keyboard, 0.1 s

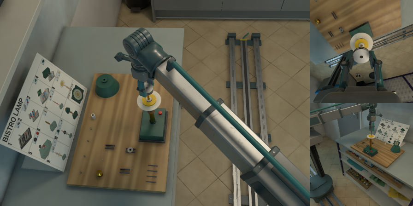R -103 897 625, 0 100 0, 47 0 88, 41. Base. Camera 1218, -7 85 53, 100 8 0

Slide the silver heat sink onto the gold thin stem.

> f3 x11
